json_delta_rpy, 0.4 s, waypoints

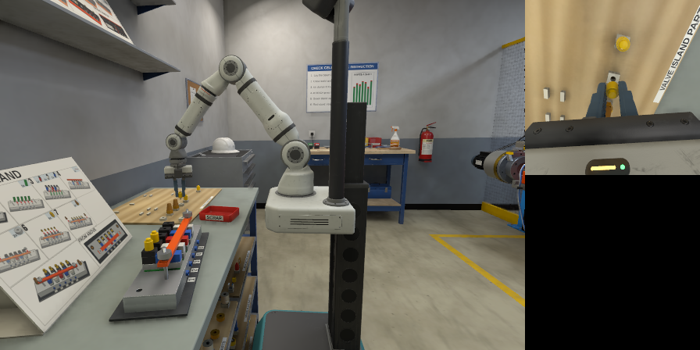R 553 -20 63, 0 0 -100, -95 -33 0, 17. Base. Camera 89 1102 347, 9 -98 -18, -100 -9 -2

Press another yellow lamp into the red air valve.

{"arm": {"position": {"x": -0.6, "y": 0.0, "z": 11.5}, "grip": 0.07}, "base": {"forward": -0.1, "left": 0.0, "turn_left": 0.0}}
